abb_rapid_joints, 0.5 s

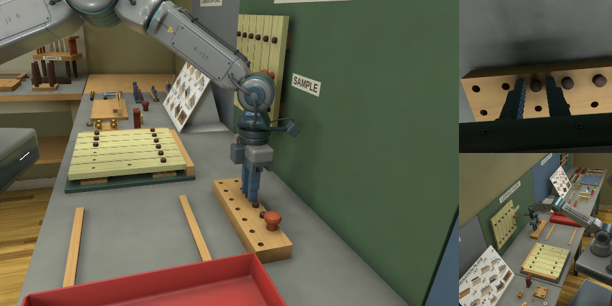R joints -11 60 -25 68 26 57 -29, 709 -27 855, 0 0 -100, 22 -98 0, 25. Torso joints 526. Base. Camera 581 -662 1212, 11 92 -38, 99 -10 5
MoveAbsJ [-10.7,59.9,-25.0,67.8,25.5,57.3,-29.5], vmax, fine, tool0;
g_MoveTo 25.4;
Set_torso [525.7];
Set_base [0.0,0.0,0.0];

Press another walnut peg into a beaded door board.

MoveAbsJ [-10.8,59.1,-25.1,67.7,25.2,58.1,-29.3], vmax, fine, tool0;
g_MoveTo 0.4;
